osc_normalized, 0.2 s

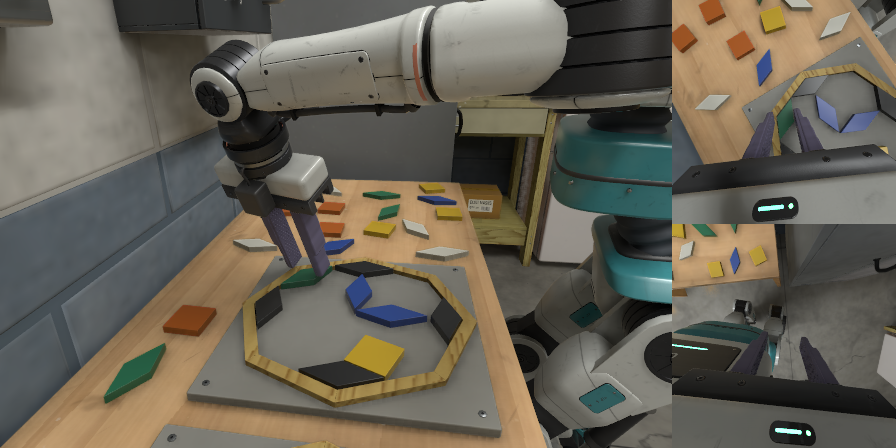R 180 -180 280, 0 0 -100, 0 -100 0, 60. L 444 417 42, -6 -38 -92, -99 15 0, 37. Base. Camera 198 865 310, 38 -84 -39, -92 -40 -2

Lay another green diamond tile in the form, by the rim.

[0.000, 0.000, 0.000, 0.000, 0.000, 0.000, 0.06, 0.051, 0.134, 0.051, 0.101, -0.016, -0.028, 0.38, 0.000, 0.000, 0.000]
